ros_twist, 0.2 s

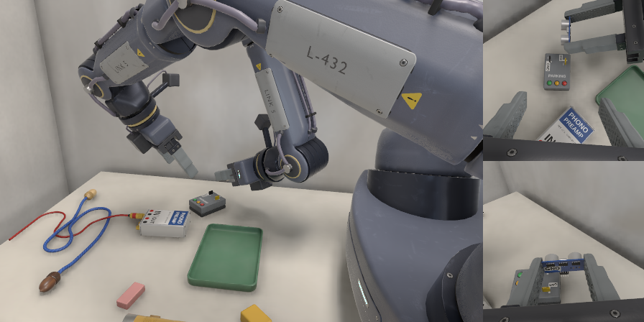R 404 -309 888, 70 -58 -43, -64 -77 1, 44. L 492 -226 936, -36 -40 -84, -73 68 0, 80. Base. Camera 280 382 1195, 13 -92 -37, -99 -15 3

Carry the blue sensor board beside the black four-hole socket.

right_twist: {linear: {x: -0.002, y: -0.003, z: 0.001}, angular: {x: 0.00, y: 0.00, z: 0.00}}
right_gripper: {position: 0.034}
left_twist: {linear: {x: -0.068, y: -0.131, z: -0.085}, angular: {x: -0.08, y: 0.08, z: 0.16}}
left_gripper: {position: 0.080}
cmd_vel: {linear: {x: 0.000, y: 0.000}, angular: {z: 0.00}}
